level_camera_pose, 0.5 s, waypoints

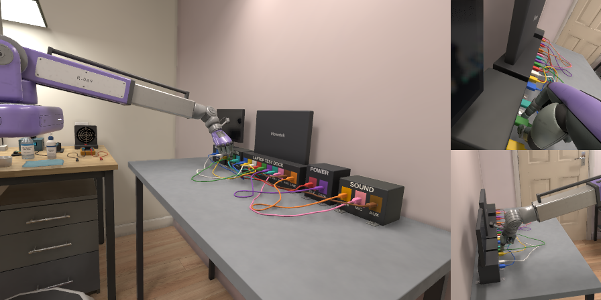R 30 192 1102, 25 95 19, 43 7 -90, 0, tips 12 39 121, 16 61 122, 7 32 70, -8 29 64, -17 31 56. Base. Camera 248, 1 14 99, 100 -5 0
R507548525525595519543507410000t500500500i500500500m500500500r500500500l500500500 B500500500

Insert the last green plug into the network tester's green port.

R506548525525595519543507410000t504517493i503482494r500500499l501500501
